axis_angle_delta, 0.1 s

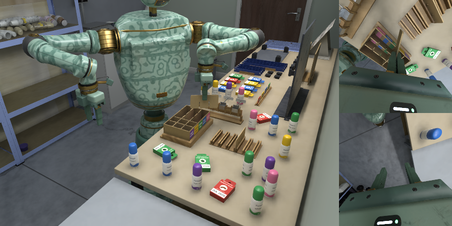R 410 -369 187, 0 1 -100, 86 52 0, 51. L 403 111 190, 2 0 -100, 93 -36 2, 2. Base. Camera 1355 -420 697, -82 31 -48, 37 93 -2

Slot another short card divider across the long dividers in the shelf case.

right position: 0.0 0.0 0.0
left position: -2.8 -1.7 -0.1; rotation: -0.05 0.03 -1.00 9.0; gripper: 0.0
base: 0.0 0.0 0.0
